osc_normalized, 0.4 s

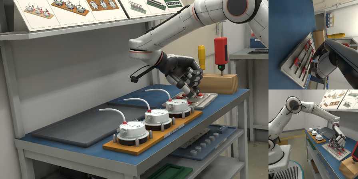R 600 -124 29, -63 -24 -74, 34 -94 1, 2, tips 24 49 155, 26 81 158, 9 63 95, -14 59 84, -30 58 76. Base. Camera -223 966 372, 72 -66 -22, -69 -72 -9

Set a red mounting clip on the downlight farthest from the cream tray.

[-0.125, 0.289, 0.127, 0.322, -0.193, 0.213, 1.00, 0.007, 0.012, -0.006, 0.006, -0.012, -0.007, 0.000, 0.006, -0.026, -0.001, 0.006, -0.023, -0.004, 0.007, -0.023, 0.000, 0.000, 0.000]
